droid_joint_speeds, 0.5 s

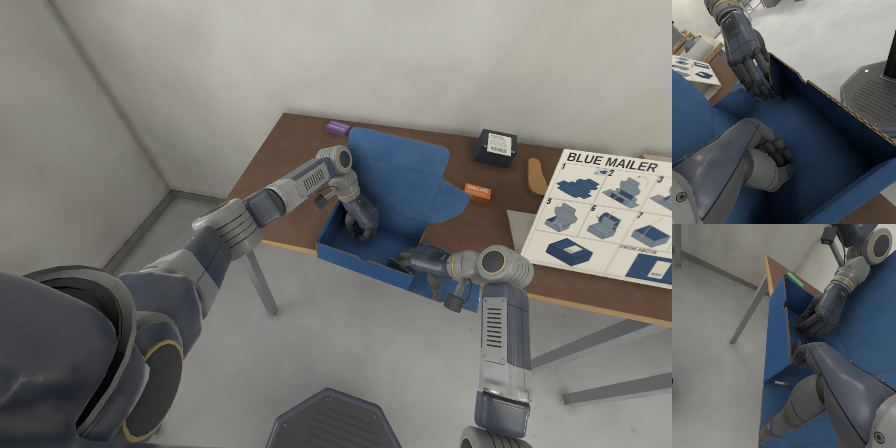R joints 0 15 -4 91 35 -84 -56, 463 -76 808, 2 4 -100, 46 89 5, 96, tips 15 -13 123, 21 106 124, 4 107 125, -12 107 121, -28 104 102. L joints 14 61 -63 36 82 -82 -88, 560 104 798, -2 14 -99, 21 97 13, 6, tips 15 -36 124, 21 -58 125, 4 -57 125, -13 -58 122, -27 -60 109. Torso joints 582. Base. Camera 100 22 1438, 59 18 -78, 30 -96 0

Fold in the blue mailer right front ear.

[0.00, 0.06, -0.02, -0.07, 0.08, -0.09, -0.17, 0.00, 0.000, 0.000, 0.000, -0.001, -0.002, 0.000, 0.000, 0.000, 0.000, 0.000, 0.000, 0.000, 0.000, 0.000, 0.000, 0.00, 0.00, 0.00, 0.00, 0.00, 0.00, 0.00, 0.80, 0.000, 0.000, 0.000, 0.000, 0.000, 0.000, 0.000, 0.001, 0.002, 0.000, 0.000, 0.000, 0.000, 0.000, 0.000, 0.000, 0.000, 0.000, 0.000]
